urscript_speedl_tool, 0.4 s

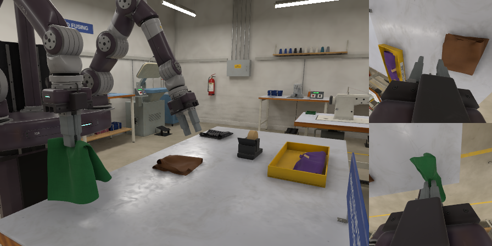R -265 154 587, 0 100 2, -52 1 -85, 6. L 27 190 869, 35 91 -23, -75 42 51, 36. Base. Camera 1195, 0 19 98, 100 0 0

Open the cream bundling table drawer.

speedl(in_tool([0.003, 0.035, -0.011, -0.02, 0.00, 0.00]), a=5) # right
rq_move(241) # right
speedl(in_tool([0.000, 0.000, 0.000, 0.00, 0.00, 0.00]), a=5) # left
rq_move(158) # left
set_base([0.000, 0.000, 0.000])
